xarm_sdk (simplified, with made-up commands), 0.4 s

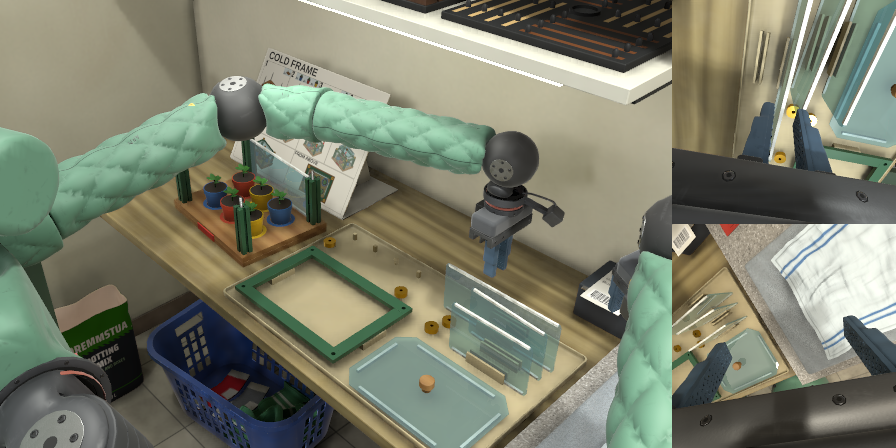R 679 -559 308, 31 14 -94, -27 -94 -23, 110. L 821 -222 161, 1 0 -100, -100 -5 -1, 20. Base. Camera -44 -835 920, 53 64 -55, 77 -64 0
right.set_servo_cartesian([679.0, -558.9, 307.7, -166.1, -14.8, -19.5])
right.set_gripper_position(850)
left.set_servo_cartesian([821.1, -221.5, 161.3, -179.5, 0.0, -86.9])
left.set_gripper_position(156)
base.move(0.0, 0.0, 0.0)

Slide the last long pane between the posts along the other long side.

right.set_servo_cartesian([679.1, -558.1, 308.0, -166.0, -14.8, -19.5])
left.set_servo_cartesian([821.7, -240.4, 145.9, -179.2, -0.2, -86.9])
base.move(0.0, 0.1, 0.0)
